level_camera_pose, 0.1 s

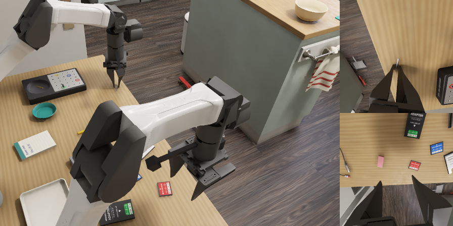R 86 618 405, -3 100 -6, -61 3 79, 75. L -133 722 888, 0 100 -2, -99 0 -11, 13. Camera 736, 6 69 72, 100 -9 0
R521654351497600494439503579075 L467681472500600498401500489013

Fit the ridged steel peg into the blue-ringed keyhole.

hold
